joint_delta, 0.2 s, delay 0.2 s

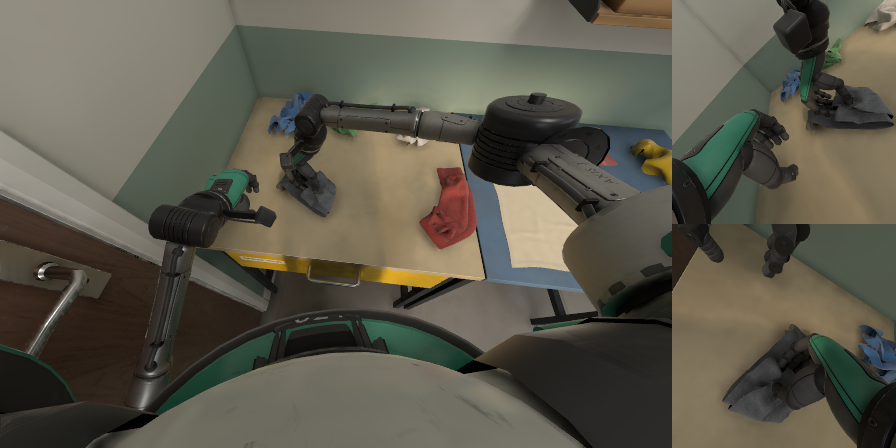R joints 76 17 -92 75 74 -63 2, 493 8 817, -20 -32 -93, 49 79 -38, 23, tips 15 28 123, 21 67 124, 4 67 124, -13 64 122, -28 66 109. L joints -11 13 -14 136 -3 -66 15, 419 141 884, 26 -3 -97, -96 10 -26, 41, tips 15 -19 124, 21 -75 125, 4 -75 125, -13 -75 122, -28 -77 109. Torso joints 285. Base. Head -8 57. Camera 103 -9 1321, 46 -7 -88, -13 -99 1

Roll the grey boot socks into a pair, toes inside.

R472556523565466600509515t500492501i500505502m500507501r500509500l500509500 L500500500500499500500501t500500500i500500500m500500500r500500500l500501500 B500500500
